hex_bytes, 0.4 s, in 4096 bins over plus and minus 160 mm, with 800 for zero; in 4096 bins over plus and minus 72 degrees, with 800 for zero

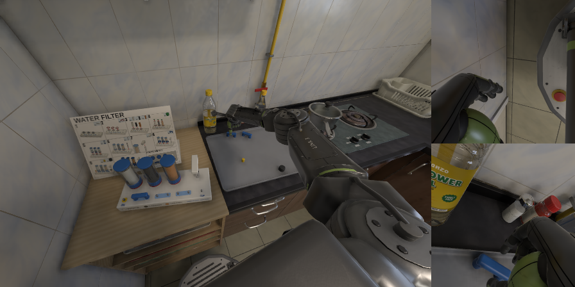R 96 570 681, 1 100 0, 20 0 98, 23, tips 15 20 125, 15 74 125, 7 44 74, -10 40 66, -22 39 60. L -235 948 -185, 54 61 -59, 69 -71 -10, 96, tips 15 12 123, 21 -106 124, 4 -106 125, -13 -107 122, -28 -104 102. Base. Head -25 45. Camera 1444, 0 71 71, 100 0 0

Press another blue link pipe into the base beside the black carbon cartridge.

8028018C07FB801809C1A800800800800800800800800800800800800800800800800800800800800800000800800800800800800800800800800800800800800800800800800800800
